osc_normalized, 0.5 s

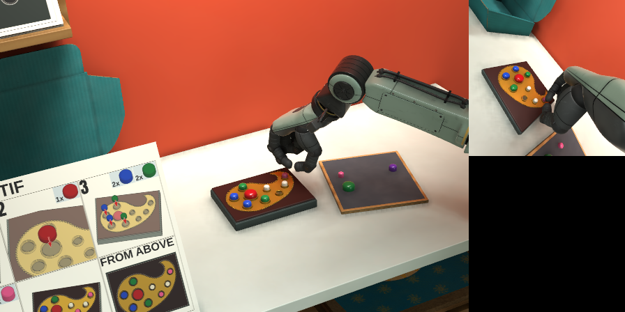R 465 515 59, 0 0 -100, 78 63 1, 0, tips 21 43 129, 25 68 131, 8 53 78, -13 51 68. Camera -843 790 899, 85 -10 -51, -16 -99 -7

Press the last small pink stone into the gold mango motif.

[0.137, -0.602, -0.021, -0.003, 0.004, -0.096, 0.92, 0.004, -0.004, -0.004, -0.002, 0.015, -0.001, 0.000, -0.004, 0.046, 0.000, -0.010, 0.050]
